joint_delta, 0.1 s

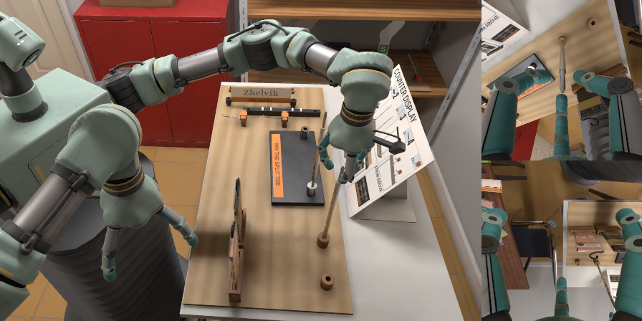R joints 113 21 -74 107 -111 134 133, 379 -57 1171, 0 0 -100, 0 100 0, 142, tips 0 -82 147, 71 41 147, -71 41 147. L joints 114 37 -102 63 -119 126 -79, 588 321 1118, 0 0 -100, 50 -87 0, 36, tips 0 26 146, 22 -13 146, -23 -13 146. Torso joints 349. Base. Camera 717 -245 1730, -39 56 -73, 83 56 -2

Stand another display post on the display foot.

L464519519539499463543499i501500500m500500500 B500500500
